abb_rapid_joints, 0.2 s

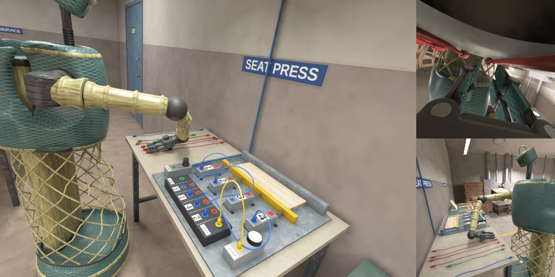R joints 87 -10 51 83 -27 -101 45, 402 158 36, -84 -48 -25, 50 -87 0, 28. Torso joints 714. Base. Camera 688 -1067 649, 6 92 -38, 99 -1 12
MoveAbsJ [87.0,-9.5,51.1,82.9,-26.9,-101.0,45.3], vmax, fine, tool0;
g_MoveTo 28.1;
Set_torso [714.3];
Set_base [0.0,0.0,0.0];

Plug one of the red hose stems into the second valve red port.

MoveAbsJ [86.7,-9.5,50.6,83.4,-27.1,-100.0,45.2], vmax, fine, tool0;
